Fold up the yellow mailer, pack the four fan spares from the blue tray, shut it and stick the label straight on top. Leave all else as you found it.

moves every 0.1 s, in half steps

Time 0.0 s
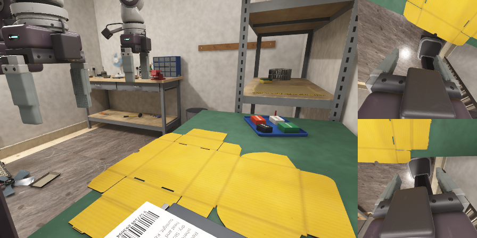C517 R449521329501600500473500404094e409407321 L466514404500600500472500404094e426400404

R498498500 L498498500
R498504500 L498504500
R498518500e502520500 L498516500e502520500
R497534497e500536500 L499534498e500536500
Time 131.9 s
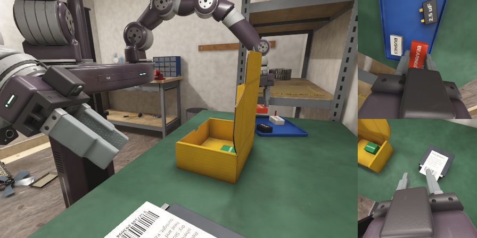C517 R478530307576564495504487401044e430425323 L584548442507599489401508509040e526449456

hold
hold
hold
L474490481500486500500
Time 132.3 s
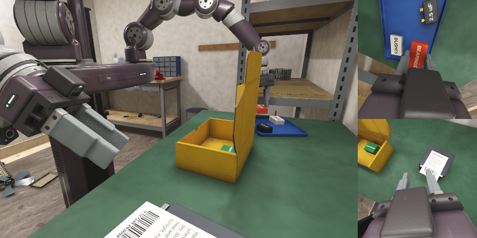C517 R479530307576564495504487401044e430425323 L583548442507599489401508508040e526449456

L450484461500470502500
L439480455500464502500
L439480455500464502500
L439480455500464502500
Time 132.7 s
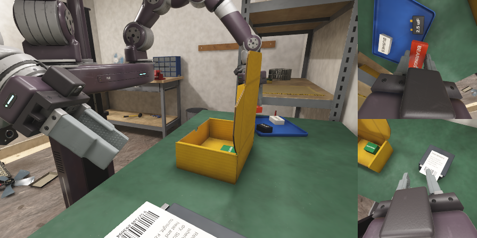C517 R478530307576564495504487401044e430425323 L571545432510599491402508481040e519440451

L439480455500466502500
L441480455498468501500
L441480455498466501500
L439482453498466501500
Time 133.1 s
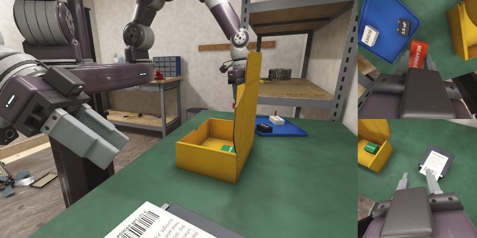C517 R479530307576564495504487401044e430425323 L558541422511599493410507457040e511433445

L440484451496466501500
L436488448496466501500
L433494445496466501500
L434496439494466501500
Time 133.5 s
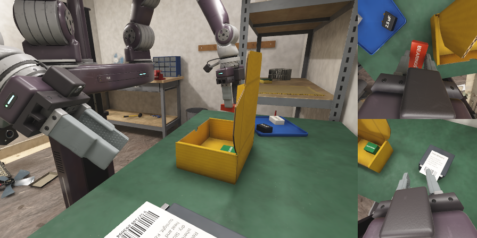C517 R478530307576564495504487401044e430425323 L545539410514599493424506436040e502428438

L438498434494466501500
L443500429494466501500
L452504427492466500500
L461514429492470500500
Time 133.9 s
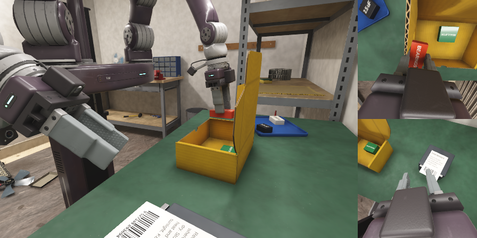C517 R478530307576564495504487401044e430425323 L534540396516598492440503420040e495428430

L471528442494476501500
L482552463494484501500
L492572482496492499500
L497576495
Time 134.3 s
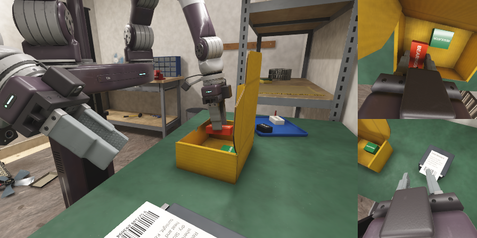C517 R478530307576564495504487401044e430425323 L530552387517598491451500413040e495437422

L498566501
L499546504
L499524504498500500510
L499510504500500500508
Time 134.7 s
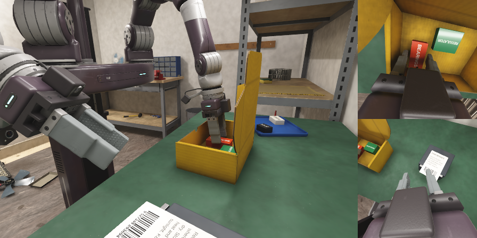C517 R478530307576564495504487401044e430425323 L530561387517598491451500413049e498445419

hold
hold
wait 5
L500500502
hold
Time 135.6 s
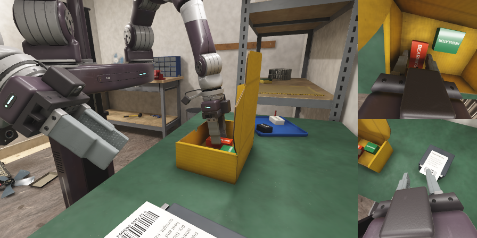C517 R478530307576564495504487401044e430425323 L530561387517598491451500413048e498445419

hold
hold
L500456502
L501416504498500500504
L500400510
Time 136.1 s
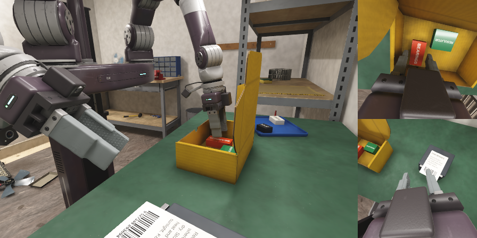C517 R479530307576564495504487401044e430425323 L530553387517598490451500413052e496439421

L501406523500496500516
L506440553500490500500
L515470584500486500511
L528492599500482500500e509484556
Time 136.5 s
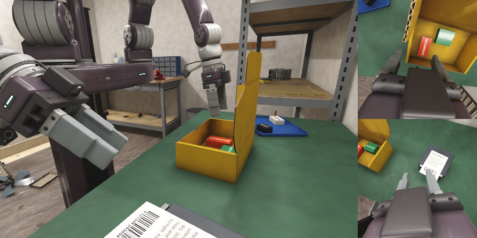C517 R478530307577564495504487401044e430425323 L532540397518598490456499410079e493427431

L542500600500478500500e517496551
L562502593499476498500
L579502582499476498500
L593506569500478498500
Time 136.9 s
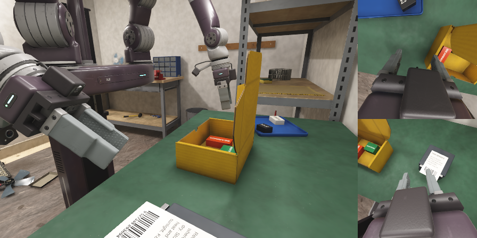C517 R478530307576564495504487401044e430425324 L544540416520598492471498404079e499427441

L599510558501480496500
L605512552501484496500
L606514548501486496500
L608516546499488496500
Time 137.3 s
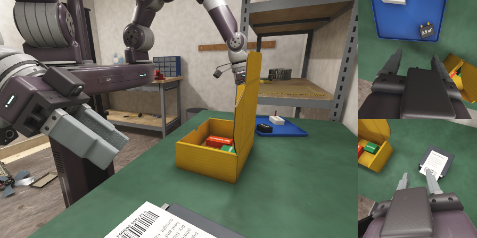C517 R478530307576564495504487401044e430425324 L566543427522598495483498402079e511435446

L607516544499490496500
L607516544499492496500
L609516542499494494500
L609516542501496494500
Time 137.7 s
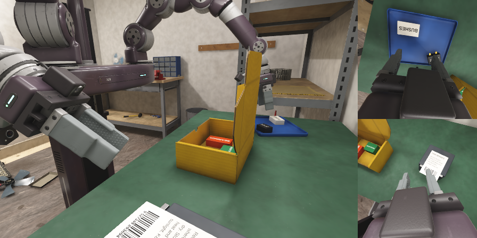C517 R478530307576564495504487401044e430425324 L586546434523597495488498401079e523447450

L599516540501496496500
L561510527499496496500
L522502511
hold
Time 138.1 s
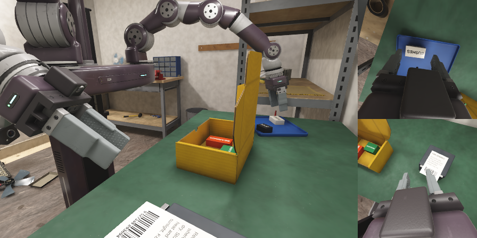C517 R479530307576564495504487401044e430425324 L603550440525597495491498400079e530458453

hold
hold
hold
L502500500
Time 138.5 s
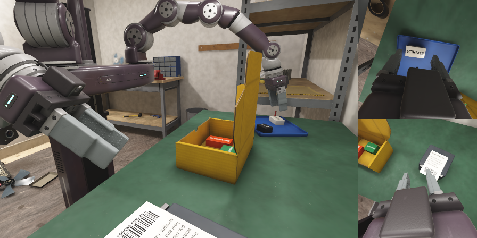C517 R478530307576564495504487401044e430425324 L603549440526596496491498400079e530458453

hold
hold
hold
L495528505500498500500
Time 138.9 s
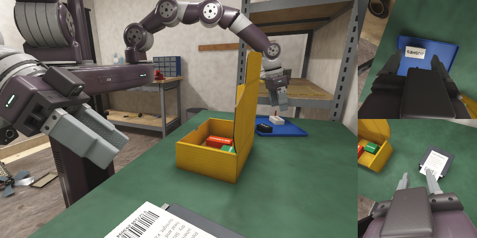C517 R478530307576564495504487401044e430425324 L603550440526596496491498400079e530458453

L494556507
L494560507
L497546503
L498528501
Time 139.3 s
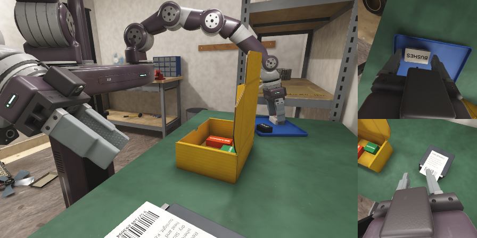C517 R479530307576564495504487401044e430425324 L603561441526597496492498400079e532466453

L498514501
L498504501
hold
hold
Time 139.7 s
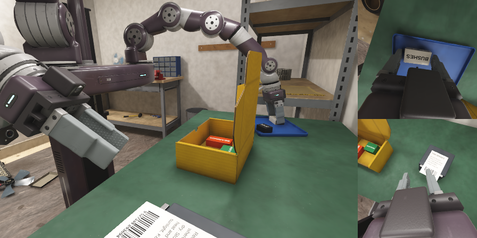C517 R478530307576564495504487401044e430425324 L603563441526596496492498400079e532467453

L498498500500500500495
hold
L498498501500500500495
hold
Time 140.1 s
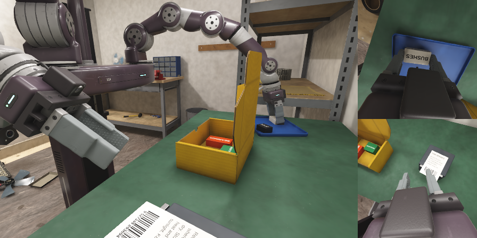C517 R479530307576564495504487401044e430425324 L602563441526597496492498400069e532467453

L500498502500500500495
hold
L498498501500500500495
L498498501
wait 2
L500494502
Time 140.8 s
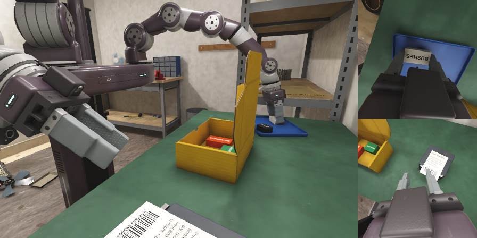C517 R479530307576564495504487401044e430425324 L602563441526597496492498400065e532467453

L500474502
L498452500
L498438500
L498442501
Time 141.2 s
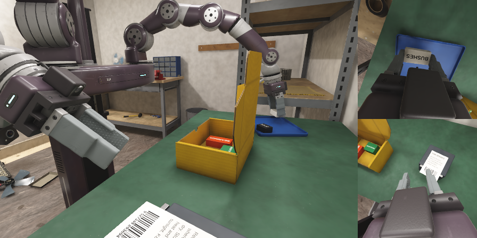C517 R478530307576564495504487401044e430425324 L603553441526596496492498400065e531461453

L498464501
L500486502
hold
hold
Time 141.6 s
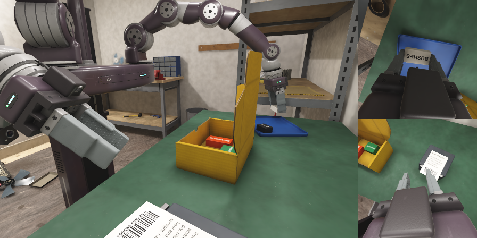C517 R479530307576564495504487401044e430425324 L603550441526597496492498400065e530458453

hold
hold
L496496501
hold
hold
L498498501
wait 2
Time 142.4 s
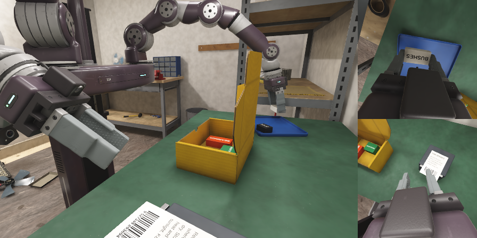C517 R479530307576564495504487401044e430425324 L602550441526597496492498400065e530458453

L458488486497484503500
L417480470494470507500
L398476463494466509500
L396476463496466509500
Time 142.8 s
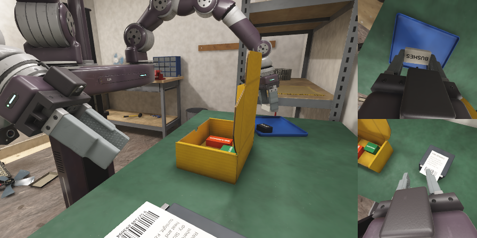C517 R479530307576564495504487401044e430425324 L589547436523597497509495401065e523447450

L400478464496466509500
L400480464496466509500
L398480463498468510500
L398478463498470508500
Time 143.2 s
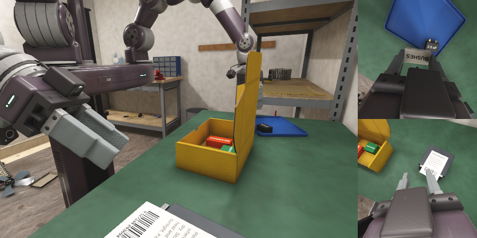C517 R479530307576564495504487401044e430425324 L568543428518598500533494406065e513436445

L398478462498472508500
L401480460498474508500
L404486453501476506500
L410490444501478506500
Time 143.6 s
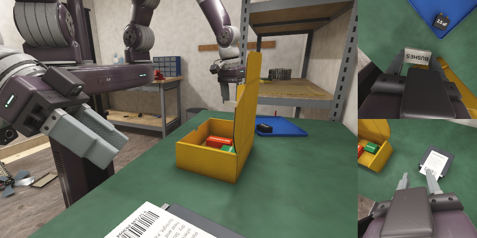C517 R478530307576564495504487401044e430425324 L547540419514599502551495414065e501429440

L419494436501480504500
L425498427501482504500
L437500417501484502500
L450498408501482502500
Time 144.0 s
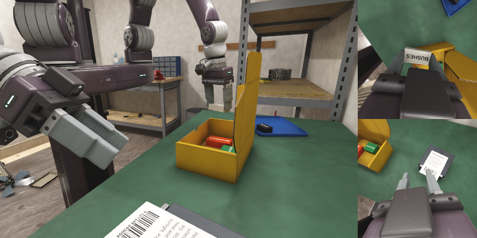C517 R478530307576564495504487401044e430425324 L531539403512599506562497422065e493428430

L459500404502480500500
L466500400502480500500
L471500399502478499500
L472500399503476497500
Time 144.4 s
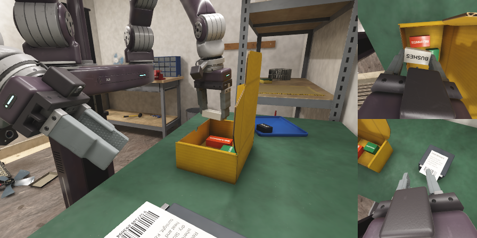C517 R478530307576564495504487401044e430425324 L525539385511599510572499431065e490434417

L473502397501474496500
L474504401501474496500
L477518416501478494500e489554442
Re501500496 L482536436501482494500e494554445
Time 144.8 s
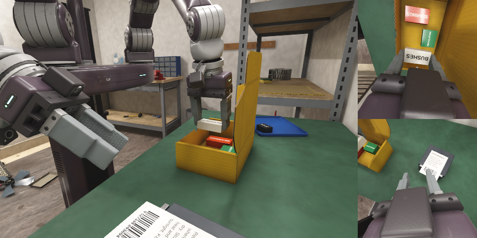C517 R478530307576564495504487401044e430425324 L519541362511598515585498447065e487445404

L490560463e501560461
L495578485498496500500e503566472
L499578498e506558483
L500566502
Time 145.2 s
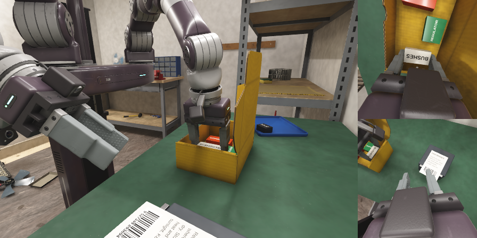C517 R478530307576564495504487401044e430425324 L517556356512598516587498451065e488458398

L500546502
L499526504498500500510
L499510504
hold
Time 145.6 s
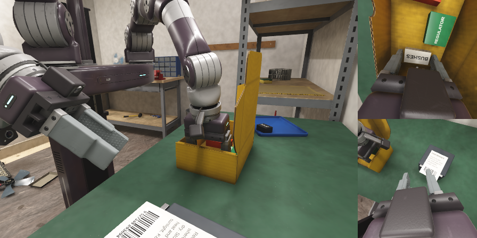C517 R478530307576564495504487401044e430425324 L517563356512598515587497451075e489463397

hold
hold
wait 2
L500460502
L500422502
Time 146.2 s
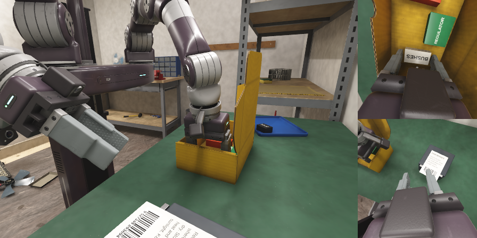C517 R478530307576564495504487401044e430425324 L517560356512598515587497451075e488461397

L499402506
L499406514500502500500
Re500500502 L504424536500508502500e500424527
Re502500490 L508452562499514504495e505458515
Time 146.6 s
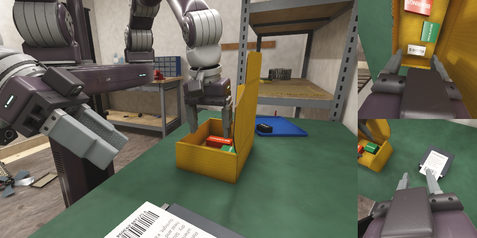C517 R478530307577564495504487401044e430425324 L517543358512598514586496450075e487445402

L512478587499516506500
L513494604499518506500
L513500610499520506495
L515500608499518506500
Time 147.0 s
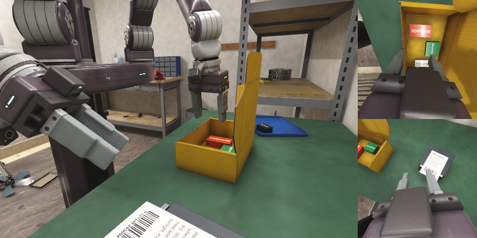C517 R478530307576564495504487401044e430425323 L520540376510599511579499439065e489434414

L518500607497516503496
L522500606497514503500
L529500603497512503500
L538500599498510501500
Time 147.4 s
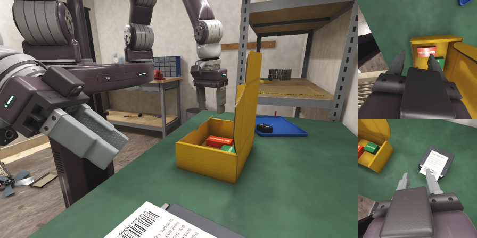C517 R478530307577564495504487401044e430425323 L526540400508599507571499430061e493428427

L552500592498508500500
L565500583498506500500
L574502569498510500500
L584504553498514500500
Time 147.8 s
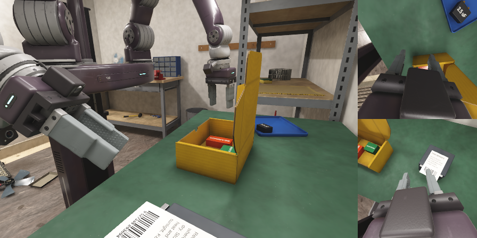C517 R478530307576564495504487401044e430425323 L539540417508600504567498426061e501427437

L594510528499520498500
L601516509499526496500
L604520496497530495500
L605520490497532495500
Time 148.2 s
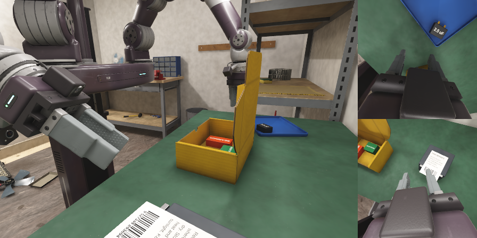C517 R478530307576564495504487401044e430425323 L560544420509600501553496415061e513435440

L606520488497532495500
L599520489497532493500
L563512494499522496500
L523504499
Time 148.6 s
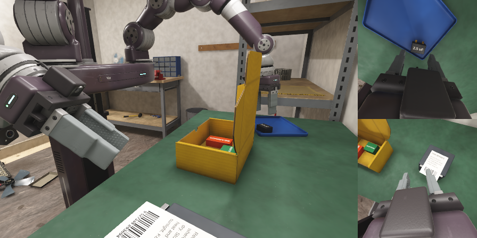C517 R479530307576564495504487401044e430425323 L578547418511599498535494407061e522447440

hold
hold
L501528496499504498500
L504556493499510498500
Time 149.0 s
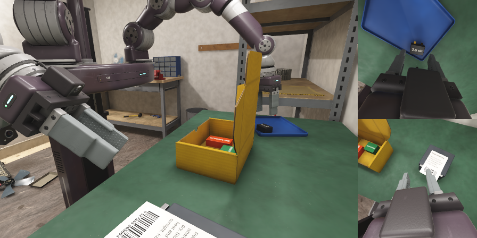C517 R478530307577564495504487401044e430425323 L579550417512599497533493406061e523449439

L501560494
L500546498
L498528501
L497514503
